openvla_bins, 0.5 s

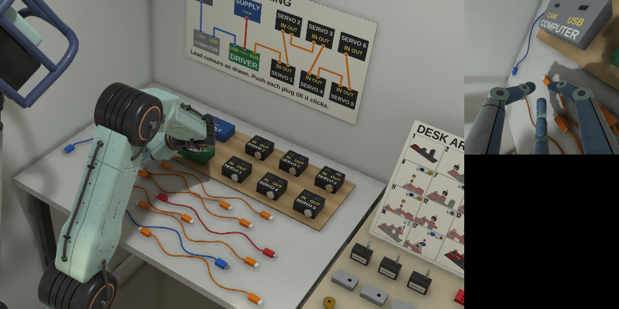R -253 -14 1722, -70 16 70, 46 85 27, 24, tips 0 -20 147, 18 10 146, -18 10 146. Base. Camera 1152, 5 -77 -64

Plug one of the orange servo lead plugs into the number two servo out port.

116 133 144 129 128 129 45 128 128 128 128 128 128 128 128 128 128 128 128
